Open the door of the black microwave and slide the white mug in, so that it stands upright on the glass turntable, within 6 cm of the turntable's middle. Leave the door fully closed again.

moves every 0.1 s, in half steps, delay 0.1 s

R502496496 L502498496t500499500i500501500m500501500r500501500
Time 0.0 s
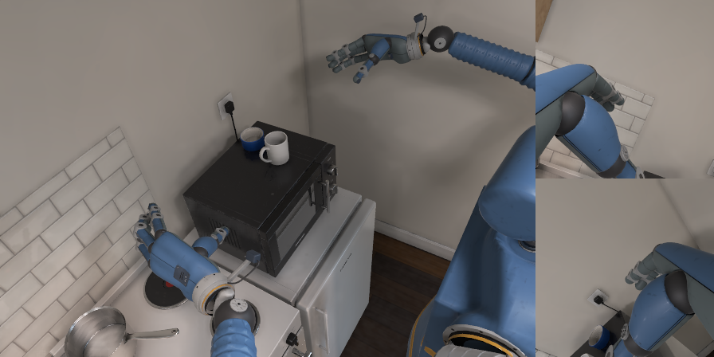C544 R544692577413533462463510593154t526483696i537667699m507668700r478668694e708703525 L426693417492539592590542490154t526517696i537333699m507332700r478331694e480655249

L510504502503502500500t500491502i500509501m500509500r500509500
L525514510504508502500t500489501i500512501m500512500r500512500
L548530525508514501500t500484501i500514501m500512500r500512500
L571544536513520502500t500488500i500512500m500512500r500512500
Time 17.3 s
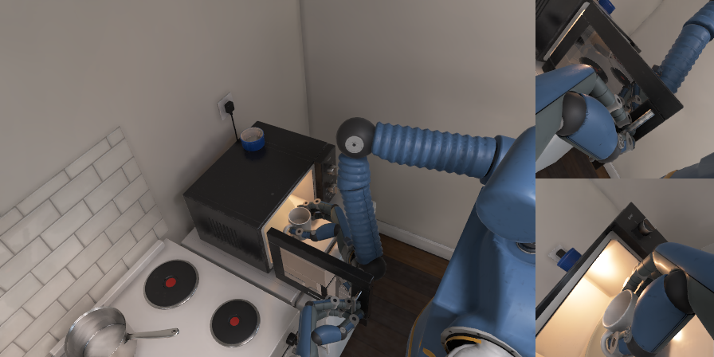C544 R491783489409520536536500593070t526525698i537620700m507621699r478620693e540679468 L526780397590522537538500408000t527439697i538417699m507411698r478411693e458687280

R400494571e509488519
R400494571e505496512
R400496568
R406498565
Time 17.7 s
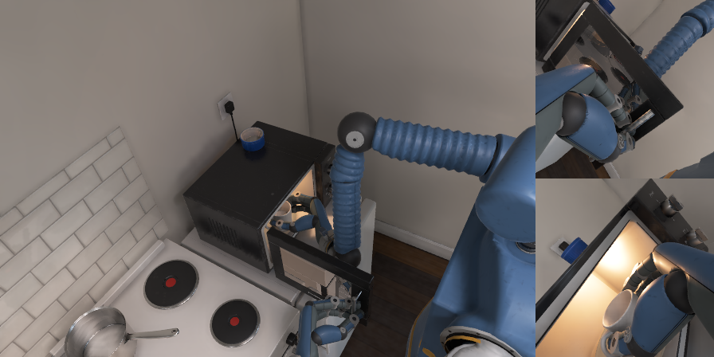C544 R474784500409520536536500593070t526525698i537620700m507621699r478620693e541677471 L527780398590522537538500408000t527439697i538417699m507411698r478411693e458687280

R418504558
R443510544
R467516526
R489514512499498498500
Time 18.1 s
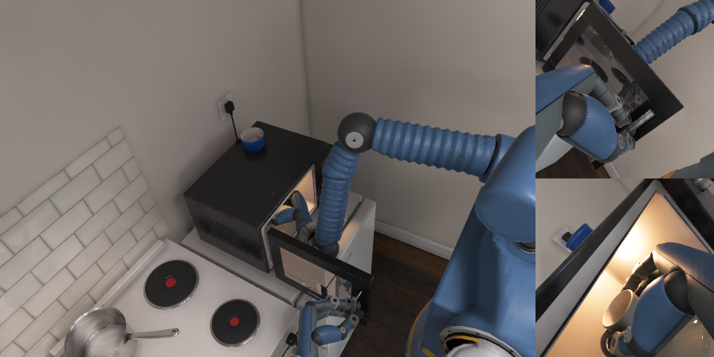C544 R460785510409520536536500593070t526525698i537620700m507621699r478620693e542679472 L526780398590522537538500408000t527439697i538417699m507411698r478411693e458687280

hold
hold
hold
R506498500t501528496i500484498m500491498r501497500
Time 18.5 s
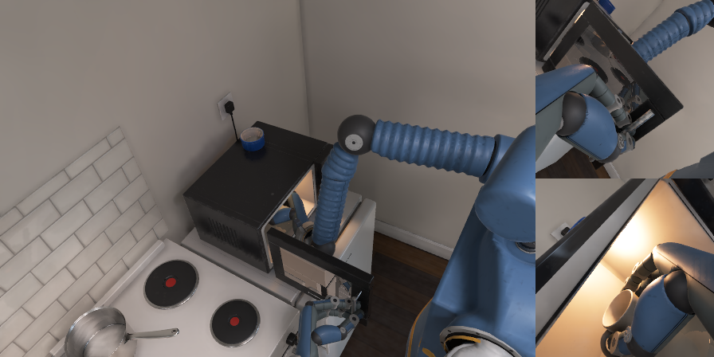C544 R458787512409520535536500593070t526525698i537620700m507621699r478620693e542681473 L526780397590522537538500408000t527439697i538417699m507411698r478411693e458687280

R507498499t500509499i500495499m500497499r500499500
R509496498t500499500i500501500m500501500r500501500
R509496498t500498500i500502500m500502500r500502500
Rt500498500i500503500m500503500r500504500
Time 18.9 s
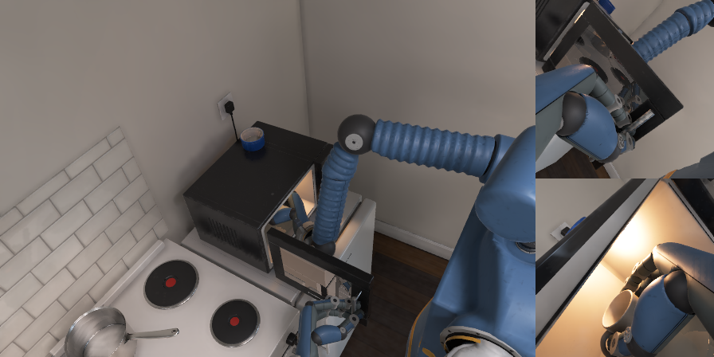C544 R458787511409521535536500593073t526523698i537621700m507621699r478620693e542681473 L526780397590522537538500408000t527439697i538417699m507411698r478411693e458687280

Rt501497500i500504500m500504500r500505500
R506496500t501490500i500513500m500512500r500514500
Rt501484500i500517500m500516500r500517500
Rt500490500m500513500
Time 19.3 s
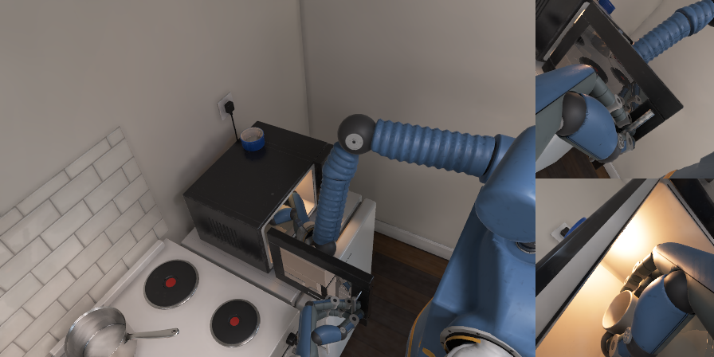C544 R458787511409521535536500593084t526518698i537627700m507628699r478628693e542681473 L526780397590522537538500408000t527439697i538417699m507411698r478411693e458687280

Rt500497500
Rr500502500
R510496496
R523496493
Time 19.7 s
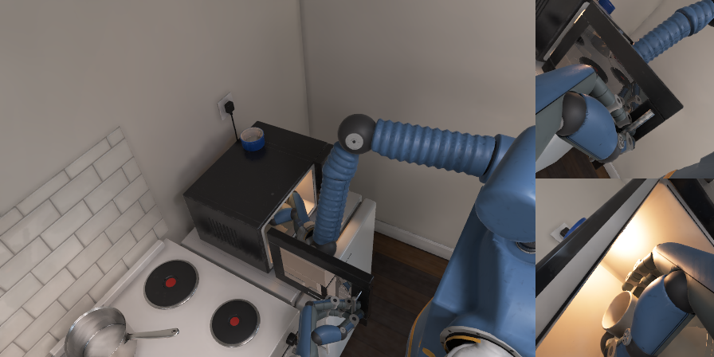C544 R459787511409521535536500593106t526508698i537641700m507640699r478641693e542681473 L526780397590522537538500408000t527439697i538417699m507411698r478411693e458687280

R544494486500498500500
R561492479
R576490469
R588486458
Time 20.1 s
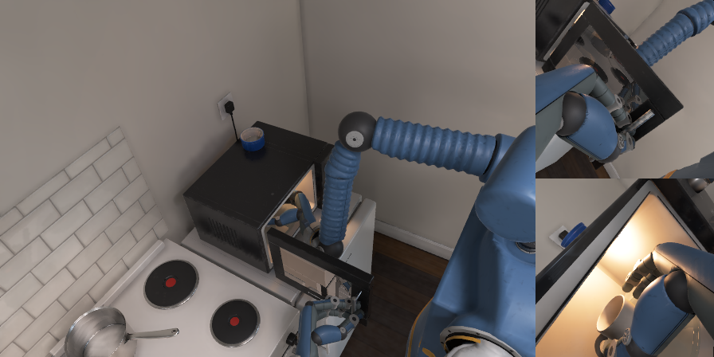C544 R465787509408521534535500594106t526509698i537641700m507640699r478641693e542679473 L526780397590522537538500408000t527439697i538417699m507411698r478411693e458687280

R601484452e498492491
R614484452e498496491
R627486454500502500500e499500496
R634490456499502498500e500508500 Lt505469488i498520492m500510496
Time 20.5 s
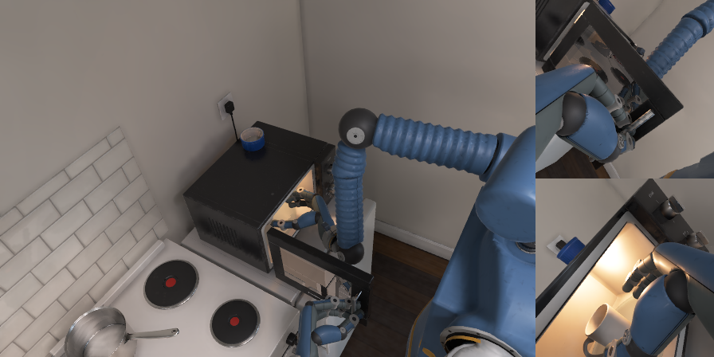C544 R481785501408522534535500594106t526509698i537641700m507640699r478641693e542676473 L526780397590522537538500408000t527439697i538417699m507411698r478411693e458687280

R638492458497500497500e500508503
R639494459498498494500
R640496466498498494500
R640498479498498491500
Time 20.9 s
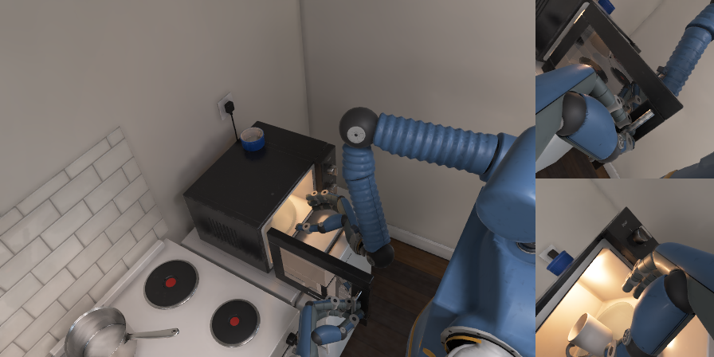C544 R503784494409525533534501594106t526509698i537641700m507640699r478641693e543675473 L527780397590522537538500408000t527439697i537417700m506411699r478411693e458687280

R639502502498498491500 L515492508500496497500
R637506527498498491500 L527492522500490497500
R627508549498498494500e509522532 L542492540500482497500e506556479
R610508561499498496500e513526534 L554492556500474497500e512580471
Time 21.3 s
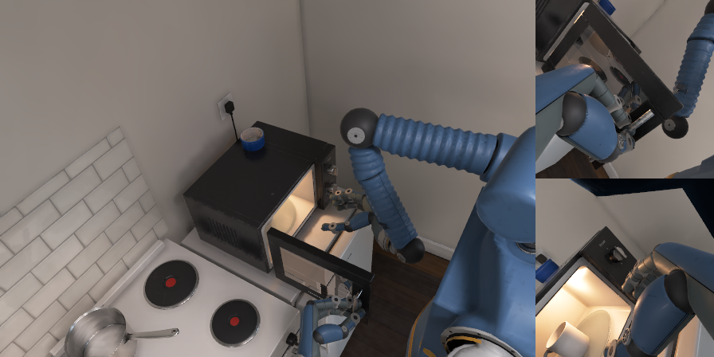C544 R525784494410531531533500595106t526508698i537641700m507640699r478641693e543679477 L528780399589522539540500409000t527439697i537417700m506412699r478411693e458688279

R596508565e502520509 L558492567500470497500e518600463
R582504567500502497500e502516506 L556492571500468497500
R572502568500502497500e502510506 L551492572500468497500
R566502567 L549492572500468497500
